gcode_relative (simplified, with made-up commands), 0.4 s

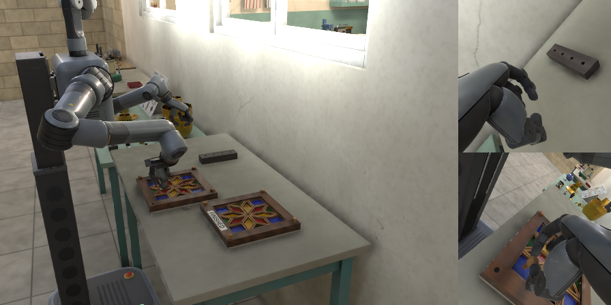R 221 -309 903, 0 6 -100, -7 100 6, 3, tips 16 32 107, 25 58 109, 6 45 64, -13 42 57. L 477 154 956, 0 1 -100, -94 34 0, 10, tips 18 -28 108, 26 -65 109, 6 -43 74, -13 -40 66. Base. Camera -137 -1606 1547, 41 84 -37, 90 -44 -2

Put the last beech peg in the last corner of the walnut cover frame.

T1 G91 G1 X-27.3 Y-12.8 Z-19.0 A0.1 B-0.5 C3.0 S0.0
T2 G91 G1 X0.0 Y0.0 Z0.0 A0.0 B0.0 C0.0 S10.9
